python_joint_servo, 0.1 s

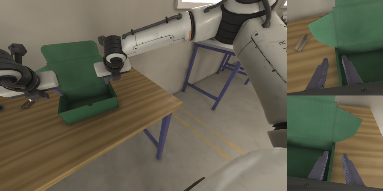R joints 121 25 -121 95 75 -56 77, 644 -119 121, 67 0 -74, 0 -100 0, 40. L joints 117 28 -116 95 -108 59 -105, 646 130 122, 67 0 -74, -1 -100 0, 40. Torso joints 229. Base. Camera 146 -40 409, 69 -36 -63, -47 -88 0
right.servo_j([2.110, 0.432, -2.110, 1.652, 1.302, -0.981, 1.352])
right.gripper.move(0.040)
left.servo_j([2.045, 0.494, -2.020, 1.660, -1.892, 1.037, -1.840])
left.gripper.move(0.040)
torso.move(0.229)
base.move(0.000, 0.000, 0.000)

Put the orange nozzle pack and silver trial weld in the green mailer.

right.servo_j([2.132, 0.444, -2.101, 1.679, 1.312, -1.000, 1.356])
left.servo_j([2.063, 0.496, -2.007, 1.655, -1.867, 1.052, -1.861])
